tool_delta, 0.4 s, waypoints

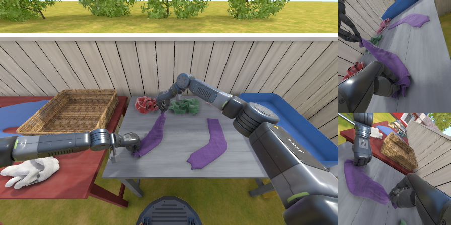R -37 457 475, -5 100 1, -98 -5 18, 0, tips 15 40 125, 22 50 126, 5 50 126, -12 47 122, -28 49 110. L -180 589 297, 3 100 3, -79 4 -61, 0, tips 14 -37 125, 21 -50 126, 3 -48 125, -13 -47 121, -28 -49 109. Base. Head 0 43. Camera 1386, 0 71 70, 100 0 0

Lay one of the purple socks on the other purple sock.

R500500500t505535481i498479490m500490495r500500500l500500500 L567524370500502509500t506462481i498521490m502511494r500499500l500499500 B500499500
